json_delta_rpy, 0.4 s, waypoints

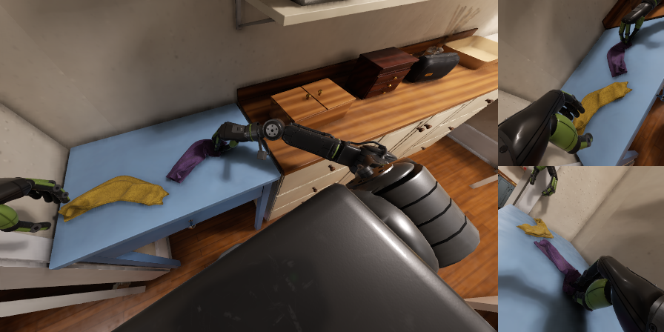R 480 -151 153, 35 43 -83, 52 65 55, 3, tips 15 34 125, 22 52 126, 4 52 127, -13 48 121, -28 49 109. L 402 266 285, 0 1 -100, -84 54 0, 41, tips 15 -19 124, 21 -75 125, 4 -74 125, -13 -75 122, -28 -77 109. Base. Camera 79 -37 641, 46 -29 -84, -53 -85 0

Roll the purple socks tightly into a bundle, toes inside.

{"right": {"position": {"x": 4.4, "y": 7.8, "z": 9.9}, "rotation": {"roll": -13.7, "pitch": 10.9, "yaw": 3.5}, "grip": 0.00, "thumb": {"thumb_x": 1.1, "thumb_y": 16.6, "thumb_z": -5.1}, "index": {"index_x": -0.9, "index_y": -9.4, "index_z": -3.5}, "middle": {"middle_x": 0.1, "middle_y": -4.4, "middle_z": -2.8}, "ring": {"ring_x": 0.1, "ring_y": -0.2, "ring_z": -0.2}, "little": {"little_x": 0.2, "little_y": -0.5, "little_z": -0.2}}, "left": {"position": {"x": 0.7, "y": 0.0, "z": -0.2}, "thumb": {"thumb_x": -0.2, "thumb_y": 0.7, "thumb_z": -0.2}, "index": {"index_x": -0.3, "index_y": 0.1, "index_z": -0.1}, "middle": {"middle_x": 0.2, "middle_y": -0.1, "middle_z": 0.0}, "ring": {"ring_x": 0.0, "ring_y": -0.1, "ring_z": 0.0}}}
